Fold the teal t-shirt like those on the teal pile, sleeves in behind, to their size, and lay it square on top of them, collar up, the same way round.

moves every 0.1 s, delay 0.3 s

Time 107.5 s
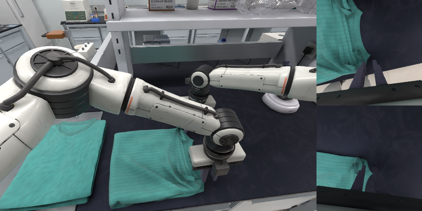C541 R538621354499600500599501510025e593534306 L545621303512599501599488510024e467527300 E497541

R500499499500500500494 L498499499501500500540
R497497496499500502500 L488496499501500501540
R494496492499500504500 L476494499502500503540
R493496489500500505500 L472493498502500504540
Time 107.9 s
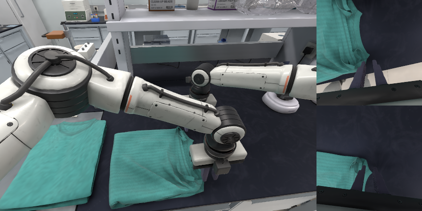C541 R538621354499600500599501510025e593534306 L545621304512599501599488510024e467527300 E497541

R492497489500500506500 L471495497502500504540
R492498489499500506494 L472496498502500503540
R491499489499500506500 L472497498501500503540e484488500
R490499489499500506496 L472498498501500503524e485487499
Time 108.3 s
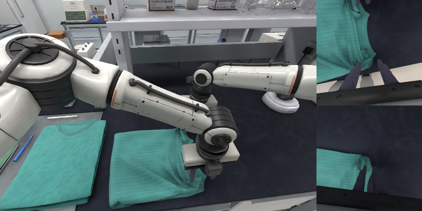C541 R535619350492600500599508511019e597534304 L534618303508600505599492510084e459522301 E497541

R490500488499500506500 L472499497502499503500
R489501488499500506497 L470501497502499503500
R487502487499500507500 L468503498502500502500
R485504486499500507500 L466506498502500502500
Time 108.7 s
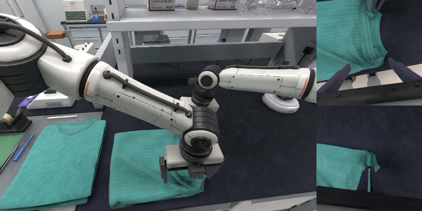C541 R532619346484599498598516510007e601535302 L523617302504600507599495510128e452517300 E497541

R484506485499500507500 L465507498503500502500
R485507485499500507500 L467508498503500502500e482493497
R486506487500500506500 L471509497502500502500e485494497
R489507490500500505500 L478509498501500502500
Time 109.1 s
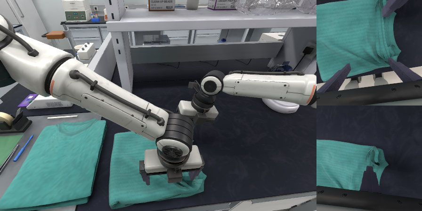C541 R526620339475597497596525510000e604538301 L509619300501599511599498510128e442514300 E497541

R492507493499500504500 L485508499
R496507496 L492508499
R498507498 L497508500
R499507499 L499508500
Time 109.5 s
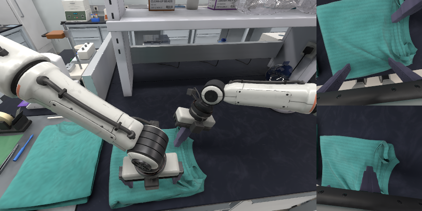C541 R520623334467594496594533510000e606541300 L497622299499599514600499510128e436513299 E497541

R499507500 L499508500
R499507500 L499508500
R499507499 L500508500501500500500
R499508499 L500508500
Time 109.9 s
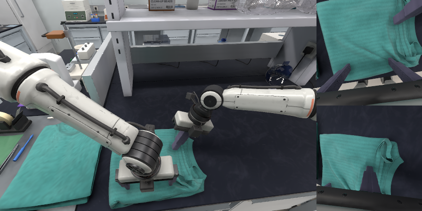C541 R519626333466594496593535509000e605543300 L496626299499599513600500510128e436515300 E497541

R500507500 L500507500
R500504500 L500505500
R500502500
hold
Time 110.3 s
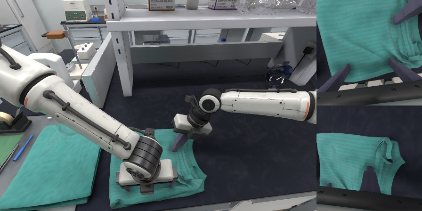C541 R519629333466594496593535509000e604545300 L495629299499599514600500510128e437517300 E497541

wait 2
R504501500
R508501501e504495498
R510502501e505496497
R511502501
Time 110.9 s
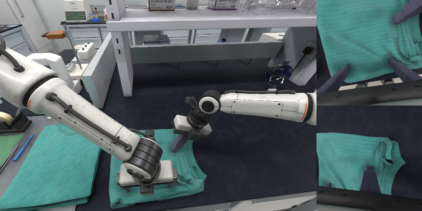C541 R519630333466594496593535510000e605545300 L496630299499599514600500510128e437517301 E497541

R511502501
R511502501
R511502501
R511501501
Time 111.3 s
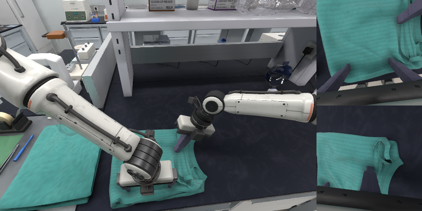C541 R523630334465594496593535510000e607544298 L496630299499599514600500510128e438518301 E497541

R510501501
R510501501
R511501501
R511501501
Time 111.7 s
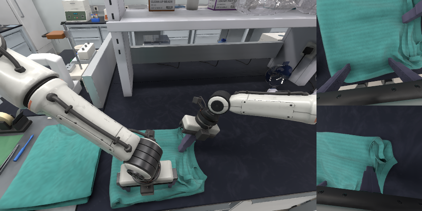C541 R528630334465594496593535510000e610544297 L496630299499599514600500510128e438518301 E497541

R510501501
R510501501
R511500501
R511500502
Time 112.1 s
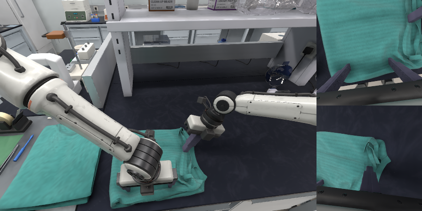C541 R532631334466594496593535510000e613544294 L496630299499599514600500510128e438518301 E497541

R509501501
R508500501
R507496502500500499500
R507491503501500498500
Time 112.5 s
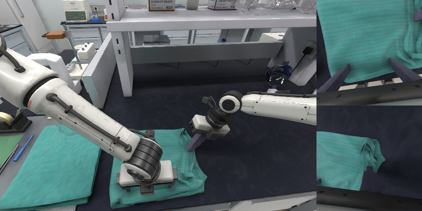C541 R536631335465594496593535510000e615545292 L496630299499599514600500510128e438518301 E497541

R506485504501500498500
R504482504500500498500
R502488503500500498500
R501496501
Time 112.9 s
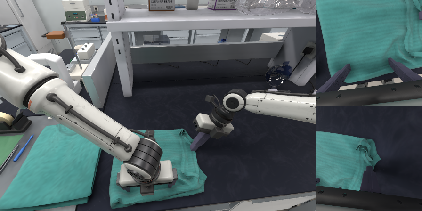C541 R540628336467594497594533510000e617543291 L496630299499599514600500510128e438518301 E497541

hold
hold
hold
hold
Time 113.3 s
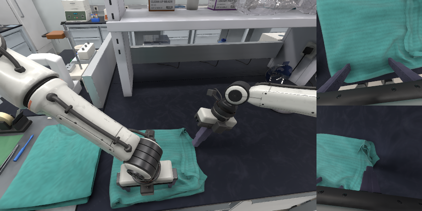C541 R540624337469595497595531510000e617541291 L496630299499599514600500510128e438518301 E497541

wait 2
R484497506500500496540e482493516 L500502500499500500500
R469494513500500492540e465489529 L500502500498500500500
R464493515501500491540e458491530 L499502500497500499500
R467495513501500491540e458491525 L500502500496500499500
R469495512501500492540 L500502500496500500500
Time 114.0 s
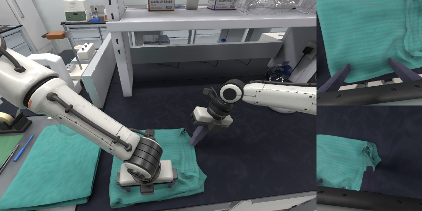C541 R534622339474597497596526510002e609539298 L495630299499599513600500510128e437518301 E497541

R470496511501500493540 L500502500497500500500
R471497510501500494540 L500502500496500500500
R474499508501500495540 L500502500496500499500
R475500506501500496526 L500502500496500499500
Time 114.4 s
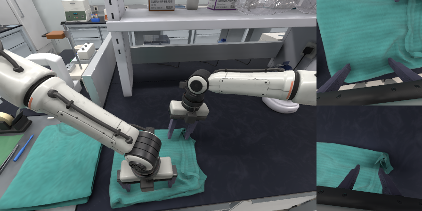C541 R520620344487599498599513510082e591536307 L496630299499600508600500510128e436519301 E497541

R475502506501500496500 L500502499497500500500
R476503506501500496500 L500502500497500500500
R477504505501500497500
R479505504500500497500
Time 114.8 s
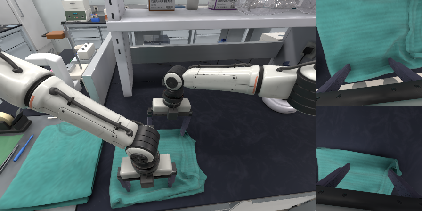C541 R508620347494600499599506510128e575536311 L496630299500600503600500510128e434520301 E497541

R482506503500500498500
R486506503501500499500e481502501
R491506503501500499500e486499500 L500502499499500500500
R495505502e491502500
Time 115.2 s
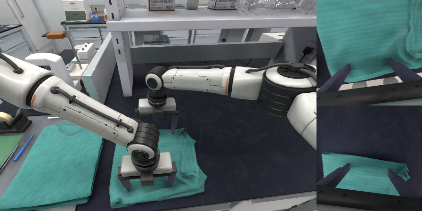C541 R499622349499600499599501510128e562539311 L496630299500600501600500510128e433521301 E497541

R498506501
R499507500
R499508500
R499508500
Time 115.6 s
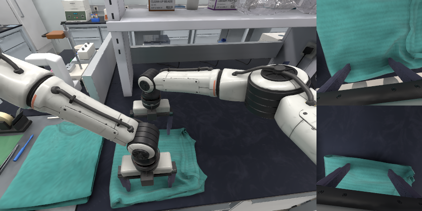C541 R496625350500600500599500510128e558539311 L496630299500600500600500510128e433521301 E497541

R500509500
R500509501
R500509501
R500506500
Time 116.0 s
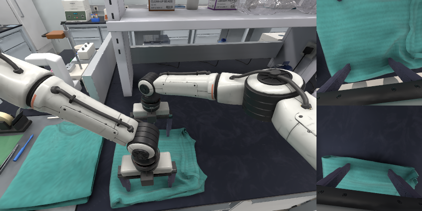C541 R496628349500600500599500510128e558541311 L496630299500600500600500510128e433521301 E497541

hold
hold
R503503501500502500500 L499502501500502500500
R507502502500504500500 L499502503500504500500
R510502503500505500500 L499502504500506500500
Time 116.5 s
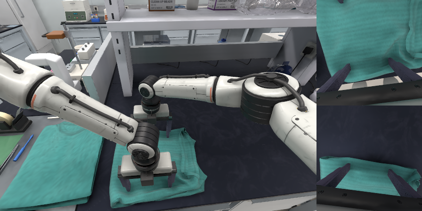C541 R496630350500600500600500510128e557543311 L496630299500600500600500510128e433521301 E497541

R512502504499507500500 L498502504500506500500
R513502503499507500500 L498502505500507500500
R512503503500508499500 L497502506500508500500
R513503503500508499500 L497502506500508500500e499500500
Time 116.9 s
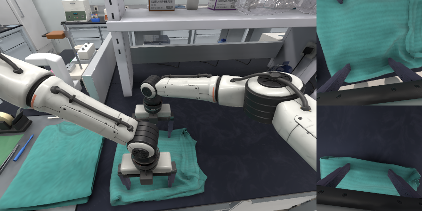C541 R499630351499600500600501504128e560542311 L495630300500600501600500503128e432521301 E497541

R514502503500508500500 L497502506500508500500e499500500
R514502503499509500500 L497502507500509500500e498501500
R514503502499510500500 L496502507500510500500e497500499
R514503501500510499500 L495502507500510500500e497501499
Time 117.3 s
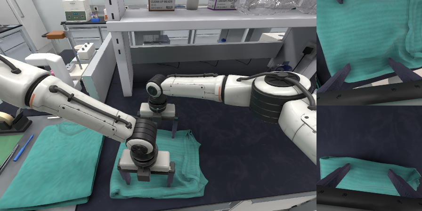C541 R504630352500600500600500493128e564542311 L495630302500600501600500492128e432521301 E497541

R515502501500510499500 L495502508500510500500
R514502501499511500500e511497499 L495502509500510500500
R514503501499511500500e510496499 L495502509500511501500
R514503500500511499500 L495502509500511501500
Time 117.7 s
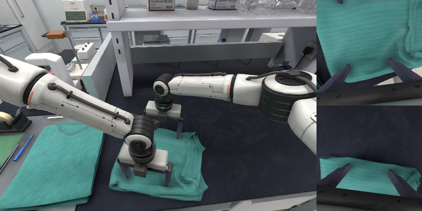C541 R510630353500600500597500477128e569541311 L493630306501600500597499476128e430521300 E497541

R514502499500511499500 L494502509500511500500
R513502499499512500500 L494502510500512500500
R513503498499512500500 L494502511500512500500
R513503497499512500500 L494502511500511500500
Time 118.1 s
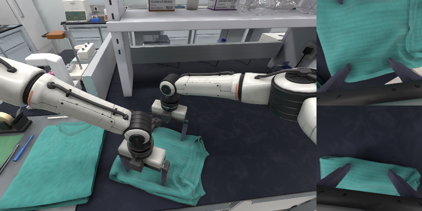C541 R515630353500600500592500461128e573540311 L491630309500600500592500461128e428522300 E497541

R512502496500512500500 L493502510500511500500
R511503495500512499500 L493502509500512500500
R510503493499512499500 L493502509500512500500
R509502492499512500500 L493502508500512501500
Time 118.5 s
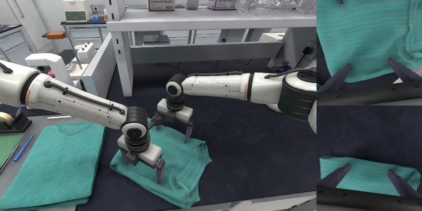C541 R519630353499600500585501447128e578539310 L489630313501600500585500447128e425524300 E497541

R508502491499512500500 L492502508501512501500
R507503489499512500500e509495498 L492502507501512500500e497501499
R506503487499512500500 L492502506500512500500
R506502486499512500500 L492502505500512500500
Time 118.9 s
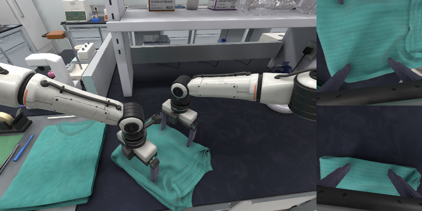C541 R523630350500600500574500433128e583539309 L486630316500600500574500433128e423524299 E497541

R506502486499511499500 L493502504500512500500
R505502485499511499500 L493502504500511501500
R503502484500512500500 L493502504500511501500
R503502485500511500500 L494502504500511500500
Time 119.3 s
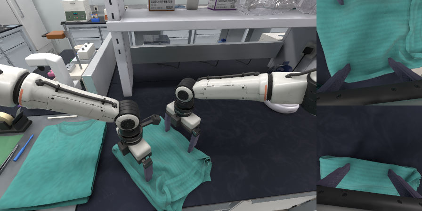C541 R526630344500600500560500420128e586536308 L483630319501600500560500420128e420525299 E497541

R503502485499511500500 L494502504500511500500
R502503483499511500500 L494502503500511500500
R502503483499510500500 L494502502500510500500
R501502482499510500500 L495502501500510501500
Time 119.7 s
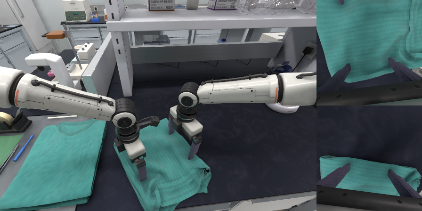C541 R527630339500600501548501412128e590535307 L480630320501600500548500412128e418525298 E497541

R500502482499510500500e503496498 L496502500500510501500e498496499
R500502482499509500500 L496502499500509500500
R500502482499508500500 L496502498500509500500
R500502483499508500500 L496502498500509500500
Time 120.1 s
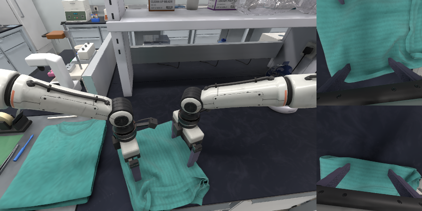C541 R527630332500600500534501406128e592534306 L478630320500600500534500406128e417525298 E497541

R499502483499508500500 L496502498500508500500
R499502484499507500500 L497502498500507500500
R499502485499507500500 L497502497500507500500
R499502485499506500500 L498502497500506501500
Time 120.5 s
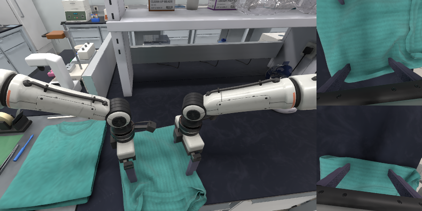C541 R527630325500600500522500402128e594533306 L477630320501600500521500402128e415525297 E497541

R499502487499505499500 L498502498500505501500
R499502492 L498502498500504500500
R500502496500501500500 L499502499
hold
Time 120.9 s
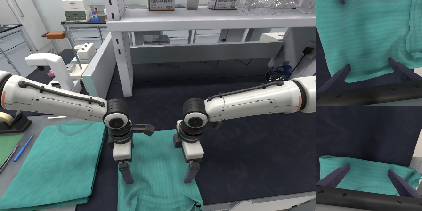C541 R526630319500600500513500401128e594533305 L476630319500600500512500401128e415525297 E497541

hold
hold
hold
hold
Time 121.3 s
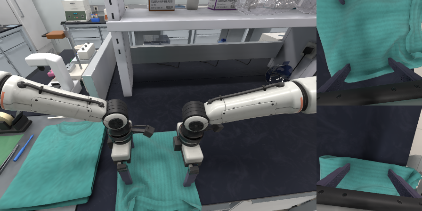C541 R526630318500600501511501401128e594533305 L476630319500600500510500400128e414525296 E497541

E500504
E504522
E508546
E511562
E510558
hold
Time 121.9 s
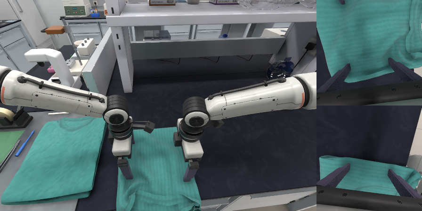C548 R528628318500600500509501400128e596531305 L478628320500600500508500400128e416523300 E498548

hold
hold
hold
hold
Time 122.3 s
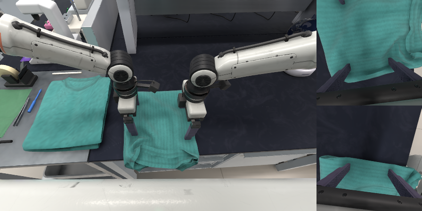C557 R530626320500600500506500400128e598529304 L480626323500600500505500400128e417521304 E500557

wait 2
R500502497 L500502498
R500502495 L500502496
R501502494 L499502495
R501502494 L499502495
Re500497500 L500502496
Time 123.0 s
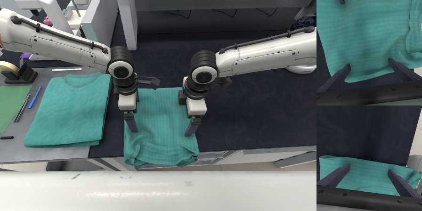C557 R530626319500600500506501400128e598529304 L480626323500600500505500400128e417521304 E500557

R501502498499500500500
hold
hold
hold
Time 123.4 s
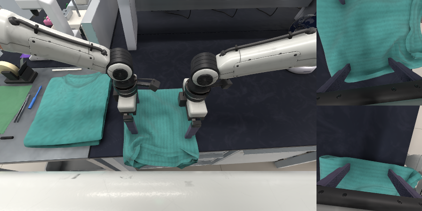C557 R530626318500600501506501400128e598528304 L480626322500600501505501400128e417521304 E500557

hold
R501493498 L500493499
R501484498 L500484499
R500482500 L500481499
R500484500500499500500 L499483500e500489497
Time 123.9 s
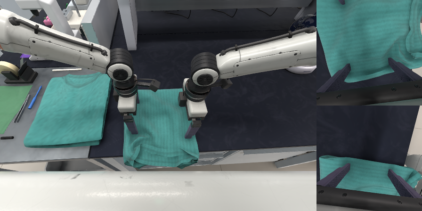C557 R530625317500600500506500400128e598528304 L480625321500600500505500400128e417520304 E500557

R500488500500493500500 L500488500
R500491500500487500500 L500491500
R501492502500484500500 L500493500
R501493502500484500500 L499493501501500500500
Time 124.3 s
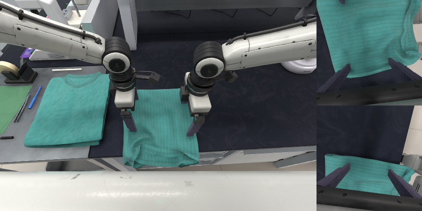C557 R530618317500600500510500401128e600524303 L480618321500600501505500400128e416516302 E500557

R501494502501484500500 L499493502
R502494502501483500500e502494498 L499493502
R502494503501483500500 L498494501501500499500
R502495504502484501500 L498495501502500499500
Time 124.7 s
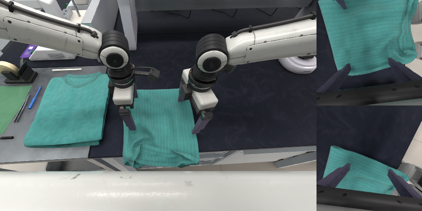C557 R531615318499600501534501406128e601523302 L480615321501600501505501400128e415514301 E500557

R503495504502484501500 L498495502502500499500
R504495505502484500500 L498495503
R503496505502484500500 L498495502502500499500
R503496505502484501500 L497495502
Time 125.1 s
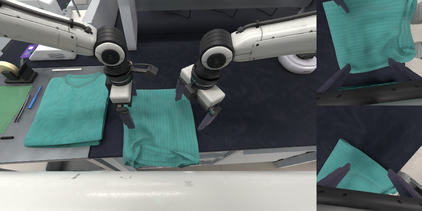C557 R532612320498600503557503418128e603522301 L479612322502600504505504400128e413513300 E500557

R504496505503484501500 L497496502502500499500
R505497506503484500500 L497497503503500499500
R505497507503483500500e504496496 L497497504503500499500
R505497508504483500500 L497497504503500499500
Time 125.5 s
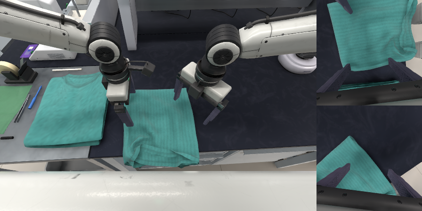C557 R534610322496600506578507437128e606522299 L478610323503600507505507400128e410512299 E500557

R506498507504484500500 L496497503503500499500
R506498507504484500500 L496498503503500498500
R506498508504484500500 L496499504503500498500
R506499509504484499500 L496499504503500499500
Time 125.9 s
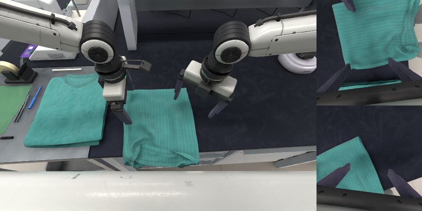C557 R536609325494599510590510457128e609521297 L476609325505599511505511401128e408511297 E500557

R507500509505484499500 L496499504503500499500
R506500508505485499500 L496499504503501498500
R503500505503491500500 L497499502502500499500
R501500502501497500500 L499500501501500500500
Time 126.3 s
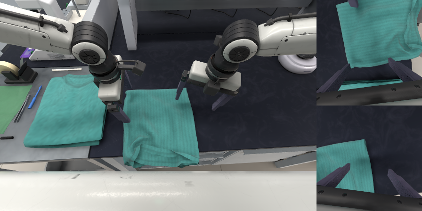C557 R539609329491599515598511481128e612522294 L474608326507598516505516401128e404511295 E500557

hold
hold
E502499
E515495
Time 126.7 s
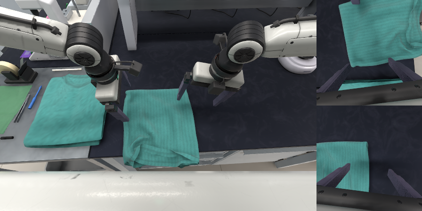C557 R539609330490598517599512490128e613522293 L474608327508598518505517402128e403511294 E500557

E539487
E570478
E601468
E626459
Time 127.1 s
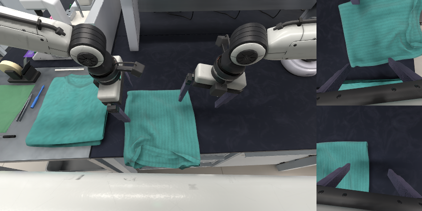C556 R545609328491598517598511484128e616522286 L479608328509598517499517402128e407511300 E503556

E644453
E653450
E651451
E640455
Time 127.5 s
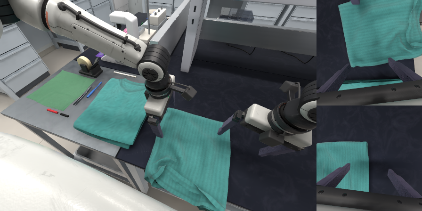C547 R583611295501598519578511439128e626524225 L525611327516598511452517414128e448513337 E532547

E620461
E592470
E558481
hold
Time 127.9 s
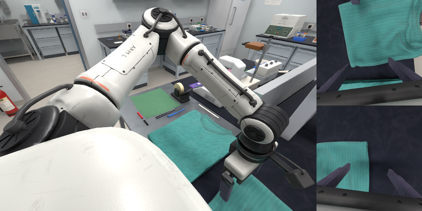C534 R603614230513598515522511403128e592528148 L578614291519598498409517464128e524517347 E571534

hold
hold
hold
hold
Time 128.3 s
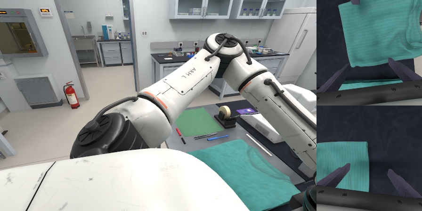C531 R601615216514598513508511401128e579528136 L586615280519598495404517477128e540518343 E579532

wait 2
E491502
E469505
E439510
E408515
E381520
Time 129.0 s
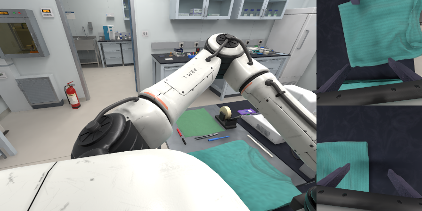C532 R602615220514598513512511401128e582528139 L584615283519598496405517473128e536518344 E577532

E360523
E349525
E347525
E356524
